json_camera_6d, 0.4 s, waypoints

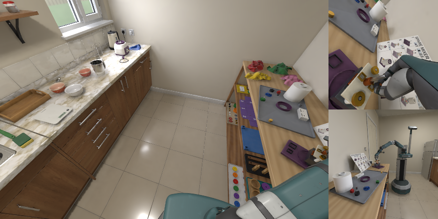R 892 229 663, 14 79 60, 79 -45 41, 1, tips 16 35 124, 17 57 125, 7 45 63. Base. Camera 780, 0 -70 -71
{"arm": {"position": [0.892, 0.229, 0.663], "rotation": [-0.594, -0.415, 0.689, 0.793, -0.450, 0.411], "gripper": 0.001, "thumb": [0.016, 0.035, 0.124], "index": [0.017, 0.057, 0.125], "middle": [0.007, 0.045, 0.063]}, "base": [0.000, 0.000, 0.000]}

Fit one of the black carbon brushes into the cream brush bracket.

{"arm": {"position": [0.892, 0.231, 0.666], "rotation": [-0.587, -0.425, 0.689, 0.798, -0.449, 0.403], "gripper": 0.000, "thumb": [0.017, 0.044, 0.122], "index": [0.017, 0.048, 0.122], "middle": [0.007, 0.045, 0.063]}, "base": [0.000, 0.000, 0.000]}
